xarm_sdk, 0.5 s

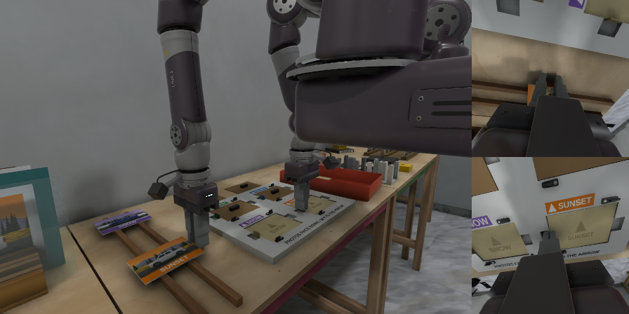R 282 -87 32, -1 -1 -100, -1 -100 1, 1. L 348 207 26, -1 0 -100, -100 1 1, 18. Base. Camera -60 475 300, 71 -67 -20, -69 -72 -3
right.set_servo_cartesian([281.8, -86.9, 31.9, 179.7, 0.5, -0.4])
right.set_gripper_position(13)
left.set_servo_cartesian([348.2, 206.5, 26.2, 179.3, 0.0, -90.3])
left.set_gripper_position(165)
base.move(0.0, 0.0, 0.0)

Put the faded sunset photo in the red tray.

right.set_servo_cartesian([288.4, -107.2, 68.3, 179.7, 0.4, -0.4])
right.set_gripper_position(0)
left.set_servo_cartesian([347.9, 206.7, 44.7, 179.3, 0.0, -90.3])
left.set_gripper_position(88)
base.move(-0.1, 0.1, 0.0)
